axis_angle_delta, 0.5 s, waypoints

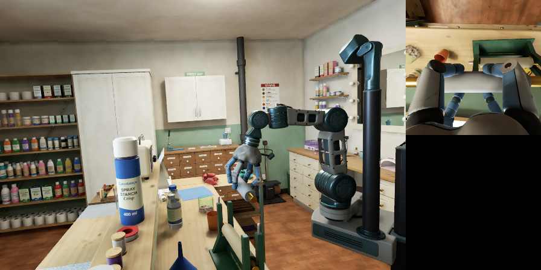R 296 474 272, 21 21 -95, -27 95 15, 61, tips 0 -39 157, 40 0 157, 0 40 157, -41 0 157. Base. Camera -294 1152 564, 76 -65 -10, -65 -76 -6

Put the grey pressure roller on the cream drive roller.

position: -7.8 11.8 -1.5; rotation: -0.42 0.86 0.29 8.8; gripper: 4.6; thumb: 0.0 1.7 -0.5; index: -2.8 -0.3 -1.1; middle: -0.1 -3.0 -1.3; ring: 2.9 -0.3 -1.1
base: 0.0 0.0 0.0
